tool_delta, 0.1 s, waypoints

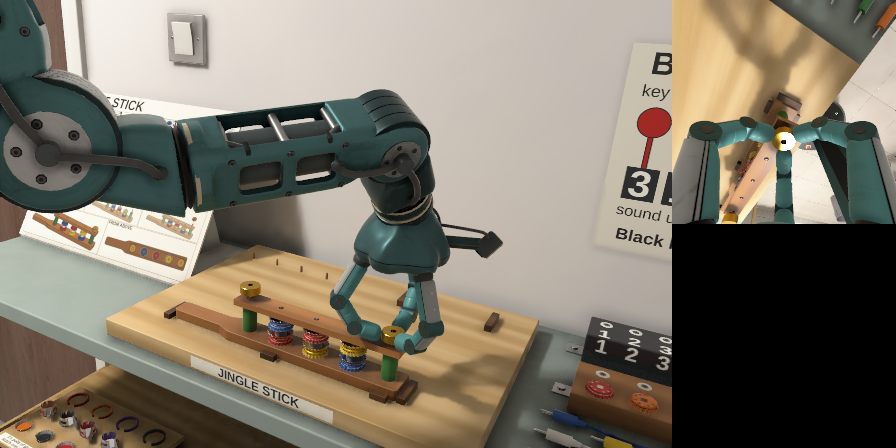R 77 327 561, -3 100 -4, -51 -5 -86, 24, tips 0 -21 136, 18 10 136, -17 10 136. Base. Camera 414, 2 33 95, 100 -5 0

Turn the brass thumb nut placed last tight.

R500500500500503444504t500497500i502501500m498501500 B500500500
